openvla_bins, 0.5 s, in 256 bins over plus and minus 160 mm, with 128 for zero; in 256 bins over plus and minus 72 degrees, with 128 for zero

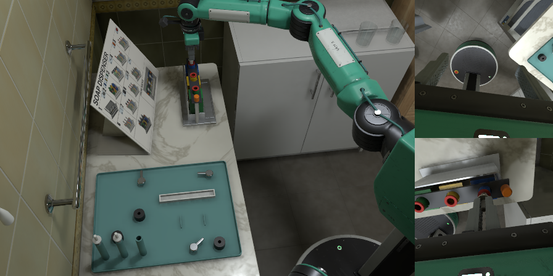R -58 -299 1474, -1 60 80, -12 -80 59, 6. L 142 357 752, 0 61 79, -56 -65 50, 110. Base. Camera 1175, 0 -61 -79

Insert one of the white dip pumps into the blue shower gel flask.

128 134 136 128 128 128 0 128 128 128 128 128 128 255 128 128 128
